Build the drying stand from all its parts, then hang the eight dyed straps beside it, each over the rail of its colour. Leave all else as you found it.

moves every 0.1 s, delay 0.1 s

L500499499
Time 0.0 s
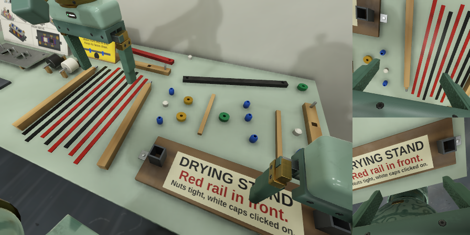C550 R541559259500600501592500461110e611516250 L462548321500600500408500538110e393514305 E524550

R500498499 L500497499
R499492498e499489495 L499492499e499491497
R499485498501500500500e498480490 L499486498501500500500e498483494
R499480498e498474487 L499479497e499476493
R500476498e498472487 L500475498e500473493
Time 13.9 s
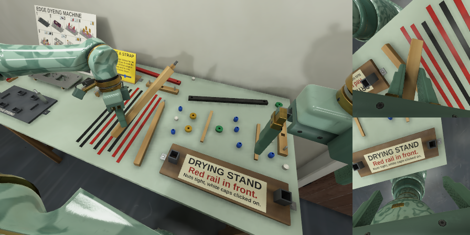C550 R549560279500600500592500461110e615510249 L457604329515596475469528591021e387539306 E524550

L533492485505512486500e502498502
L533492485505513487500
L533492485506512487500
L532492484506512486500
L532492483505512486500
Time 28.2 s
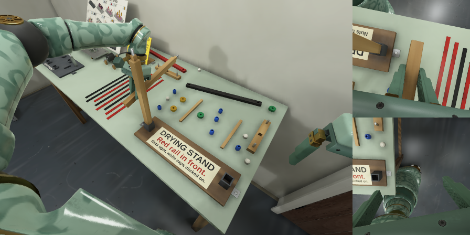C550 R578579281499600499592501461110e629523229 L459599363488595472425510565021e417533326 E524550

R544527499 L528458501508510487500
R544527499 L528460499509509487500
R545527499501500499500 L528462495509510488500
R543526498 L528463492508511488500
R537522497502500499500 L529465488508511488500
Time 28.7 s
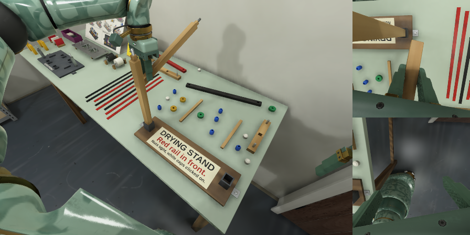C550 R602594281499600500592501461110e633530216 L475578362506599489442513581021e414526324 E524550

R529517498 L529468483508511488500
R516509499 L529473476507512488500
L529478470506513488500
L529485465505513489500
L529493462505514489500e497502499
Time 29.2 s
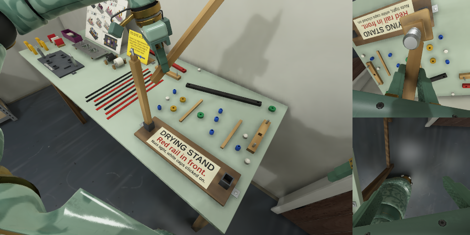C550 R611599281500600501592501461110e633533213 L492564349526597499465510593021e411525322 E524550

L530501460504515489500e500507501
L529507460503515490500e503512503
L528513460502515490500e506514504
L527517460501516490500
L526519461501516491500
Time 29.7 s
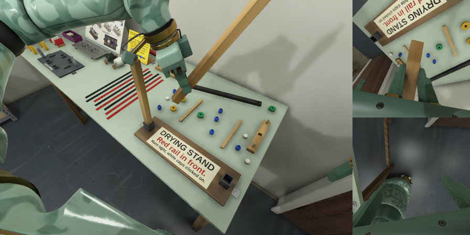C550 R610598281500600501592501461110e633532213 L508569327543590496495507600021e413531324 E524550

L526520462500516491500
L526521462500517491500
L525522463499517491500
L525523464499516491500
L525523465499516491500
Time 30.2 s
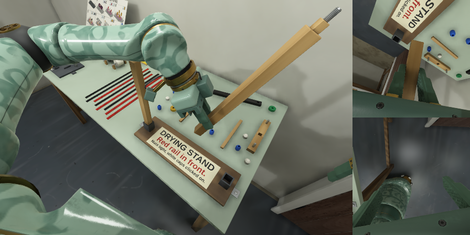C550 R610598281500600501592501461110e633532213 L523580308553582481527504596021e422542327 E524550

L526524467498517491500
L526526469498517492500e525523501
L526528469498516493500
L525529471498515493500
L519530479498512495500
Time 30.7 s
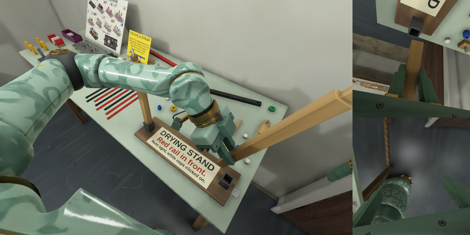C550 R610599281500600501592501461110e633533213 L538594291556574462556500583021e436555328 E524550

L511528488499507497500
L504517495499503498500
L501505498
hold
hold
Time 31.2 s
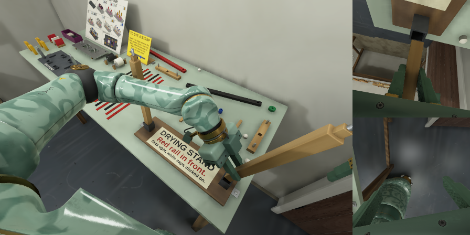C550 R610599281500600501592501461110e633533213 L541602288556571457561500579021e439561327 E524550

L497502501496500495500
L495503502491501490500
L495504503490501487500
L496504504491500488500
L497504502494500493500
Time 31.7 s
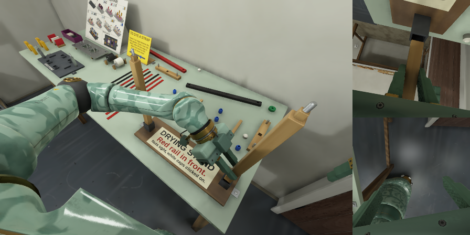C550 R611599281500600501592501461110e633533213 L539604289566554448562499579021e430570322 E524550

L499504500
L500505500
L500505499
L499504499
L499504499
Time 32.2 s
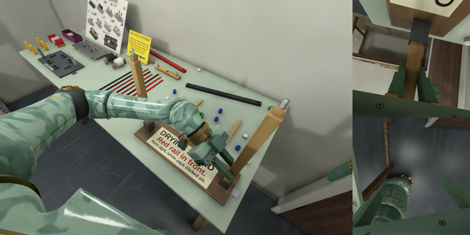C550 R611599281500600501592501461110e633533213 L539606290567552447562499578021e429573320 E524550

L500503500
hold
hold
L500504500
L500507500
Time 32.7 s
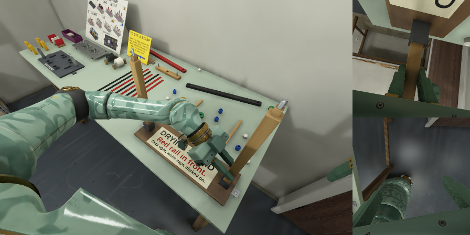C550 R611599281500600501592501461110e633533213 L539607290567552447562499578021e429573320 E524550

L500509499
L500509499
hold
L500506499
hold
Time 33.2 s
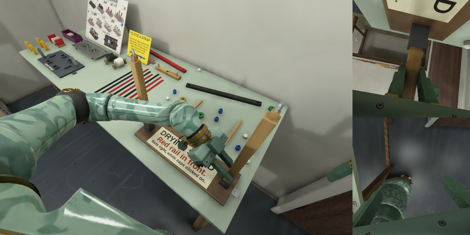C550 R611599281500600501592501461110e633533213 L539609290568552447562499578021e429574320 E524550

hold
L500502499
L500501499
hold
L500501499500500500537
hold
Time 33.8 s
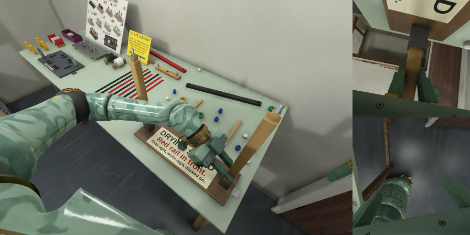C550 R610599281500600501592501461110e633533213 L539609290567552447562499578021e429574320 E524550

hold
hold
L499497500
L499487500
L500475500
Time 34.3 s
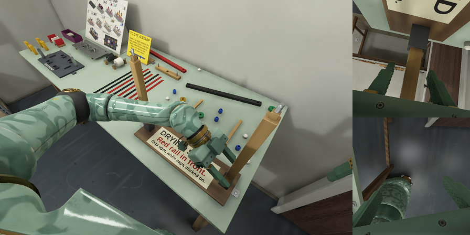C550 R610599281500600501592501461110e633533213 L539608289567552447562499578058e429573320 E524550

L500463500
L499455499
L499452499
L499452500
L500451500500500500500e504473510
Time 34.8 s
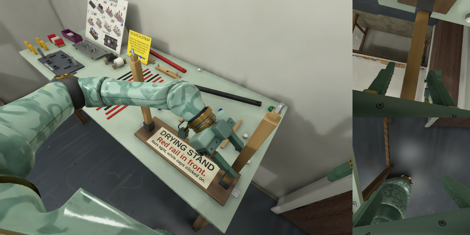C550 R610599281500600501592501461110e633533213 L539586290568552448562499579058e429562325 E524550

L500451500
L499452499
L499452500
L500452500
L500453500
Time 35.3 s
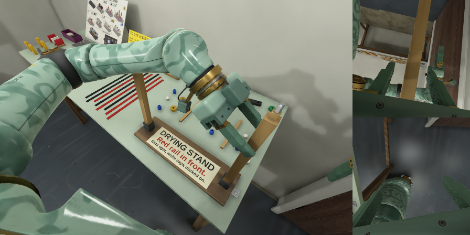C550 R610598281500600501592501461110e633533213 L538559290567552448562499579058e432547329 E524550

L500460499
L499469499
L499483500500500500500
L500495500
hold
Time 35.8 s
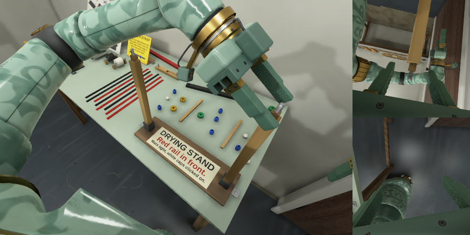C550 R610598281500600501592501461110e633533213 L538542290567552448562499579058e434540330 E524550

L500500499500500500460
L500500499500500500460
L500500500500500500473
hold
hold
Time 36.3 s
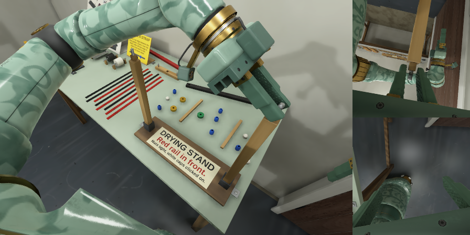C550 R610598281500600501592501461110e633533213 L538542290567552448562499579014e434540330 E524550

hold
L499500499500500500486
L499503499
L500507499
L500513500
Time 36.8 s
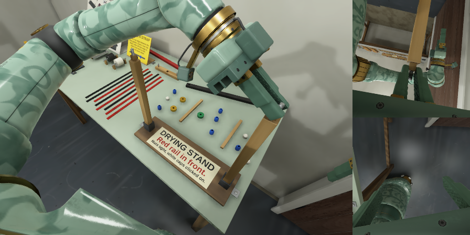C550 R610598281500600501592501461110e633533213 L538543290568552448562499579011e434540330 E524550

L500517500
L500520500
L500522499
L500519499
L501514500
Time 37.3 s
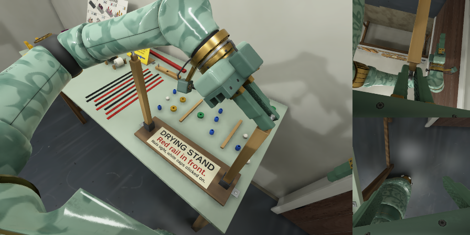C550 R611598281500600501592501461110e633533213 L538549290569550448561498579011e432545330 E524550

L500516500
L500516500
L501514499
hold
hold
hold
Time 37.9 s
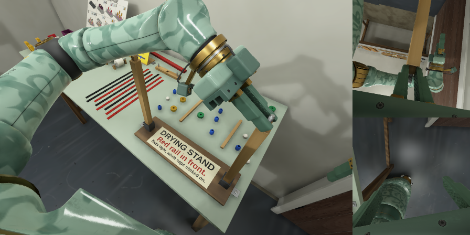C550 R611599281500600501592501461110e634533213 L538551290569550447561499579011e432546330 E524550

L501507500
L501502499502501503523
L501501499
hold
L499501499501500501500
R499500501 L499499500
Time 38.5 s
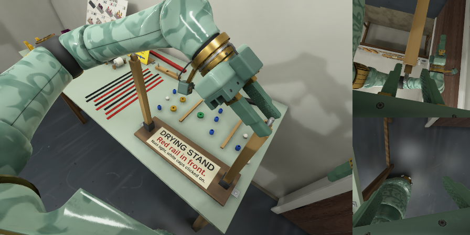C550 R610598281500600501592501461110e633532213 L538551290567552447562499579034e433545329 E524550

R493504513500502500500 L496492503
R486507525500504501460 L493483506
R482510536499505501460 L490477508
R481511542499505500460 L490474508
R479512544499505500476 L494475505
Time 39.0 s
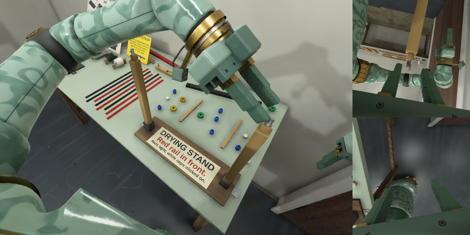C550 R603602296499600499589501455059e630534230 L534541293567552448562499579034e430540329 E524550

R478511544500505500500 L498480501
R479511544501505500500 L500489499
R478512544501505499500
R477513544501506499500 L500500499
R477513544501506500500
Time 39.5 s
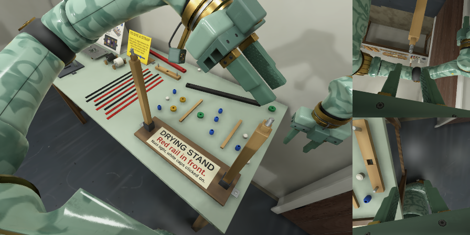C550 R590609320499600499584500446046e616539255 L534536293567552448562499579034e431537329 E524550

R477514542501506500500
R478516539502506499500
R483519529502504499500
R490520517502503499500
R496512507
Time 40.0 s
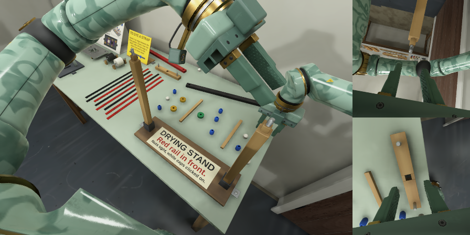C550 R580619337500600500579500438046e600546270 L534536293567552447562499579034e431537329 E524550

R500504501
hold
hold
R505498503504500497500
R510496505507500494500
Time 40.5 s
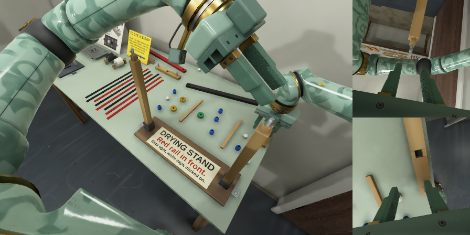C550 R580620338502600503579501438046e600547269 L534536293567552447562499579034e431537329 E524550

R516493507509500492500
R520492509511500491500
R522493510512500491500
R521495509512500491500
R515503506509500493500
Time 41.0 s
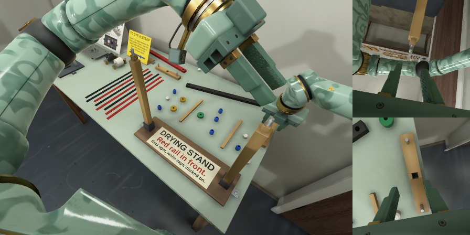C550 R591616343517596523579501438046e606544265 L534536293567552447562499579034e431537329 E524550

R508510503505500496500
R503508501
R501503500
hold
hold
hold
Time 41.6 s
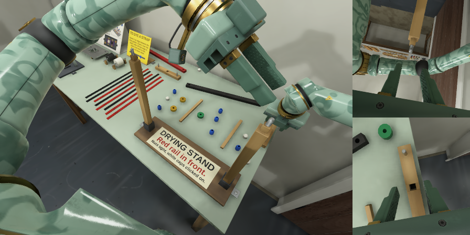C550 R593619344521594528579501438046e606546265 L534536293567552447562499579034e431537329 E524550

hold
hold
R499498500
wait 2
R500500499
hold
R501506499500500499500
R501517500
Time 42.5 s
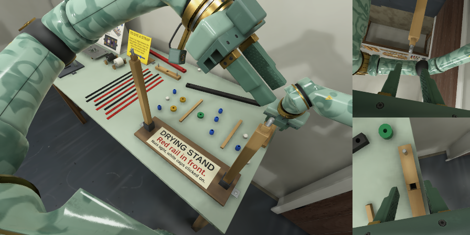C550 R593620344521594528579500438046e606547265 L534536293567552447562499579034e431537330 E524550

R501522500500501499500
R501520499
R500513499
R500507499
R500502500
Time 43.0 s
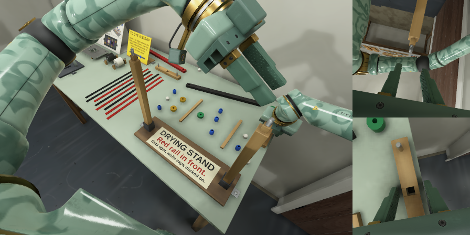C550 R593629345522594527578500438046e604552266 L534536293567552447562499579034e431537330 E524550

hold
hold
R500502500500500500460
R500502500500500500460
R500502499500500500473
hold
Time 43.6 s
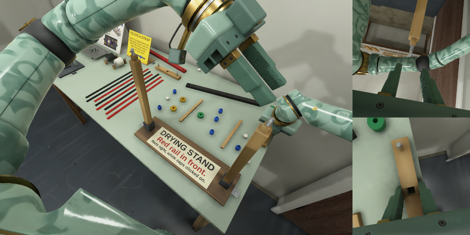C550 R593629345522594528578500438027e604552266 L534536293567552447562499579034e431537330 E524550

hold
hold
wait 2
R499486497 L495503505503500504500
R497469494 L489506511507500509500
R493455489499499501500 L484506515510500512500
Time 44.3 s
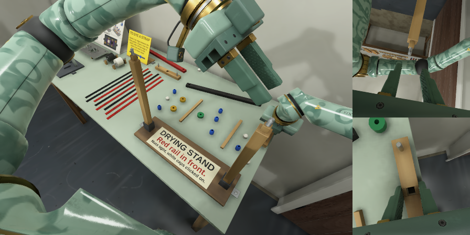C550 R593623343522594528578500438028e606548264 L532537295564559450562500578034e430534329 E524550

R489451483498499501500 L482506518512500513500
R486450480498499501500 L481506521512500514500
R484451478498499501500 L480506521512500515500
R483452477498499502500 L480505521512500514500
R482453475498500502500 L479504522512500514500
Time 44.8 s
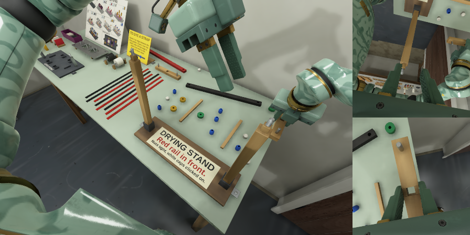C550 R585597333519595526580501440028e613530259 L521541306545582465562499578034e428521327 E524550

R482453474498500501500e505474489 L479504522513500515500
R481454474 L479504522513500515500
R481455473 L478503522512500514500
R480455473 L478503521512500514500
R478456472 L478502521512500515500
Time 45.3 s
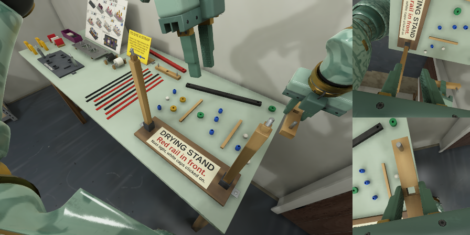C550 R575572318518595525580501440028e615516252 L509543318520597485562500578034e428510324 E524550

R477458471 L478502521512500515500
R476460471500500499500 L482501518510500512500
R473461471501500499500 L486500514508500509500
R471462471501501498500 L491500508505500506500
R470464471501501498500
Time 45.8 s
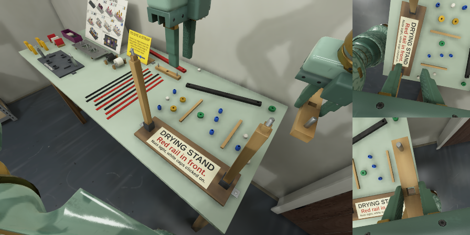C550 R562551302520594526579500439028e611501248 L500543327500600500562500578034e428502321 E524550

R467466472501501498500
R465471474502501498500
R470483479 L500500499
R478495486501501499500
R489500493
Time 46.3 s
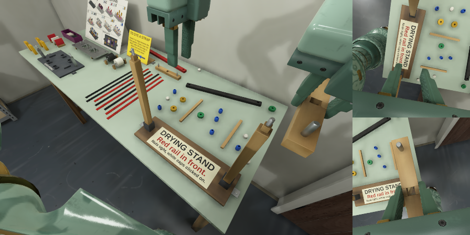C550 R546539290523593529578500438028e601491249 L500544327499600500562500578034e429502321 E524550

hold
hold
hold
R490501500496500500500
R481504500491500500500
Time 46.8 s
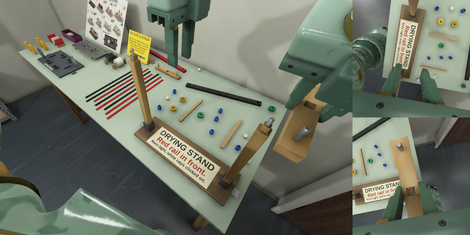C550 R544540290523594527578498438028e599490251 L500544327499600500562500578034e428502321 E524550

R478505501490500499500e479502521
R480505501490500499500
R488506500489500500500
R497508500489500500500
R500508501493500500500
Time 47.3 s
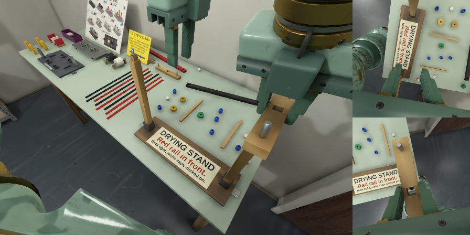C550 R536543290525597507578484439028e590491260 L500543327499600500562500578034e429502320 E524550

R500507501497500499500
R500505501
R500505500
R500505499501500501500
R500504499503500501500
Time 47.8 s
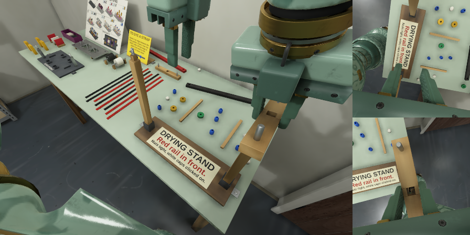C550 R536547290526597504578482440028e589493261 L500543327499600500562500578034e429502320 E524550

R500503499508500501500
R499503499514500501500
R500503498516499501500
R500503498515499502500
R500504498509500501500
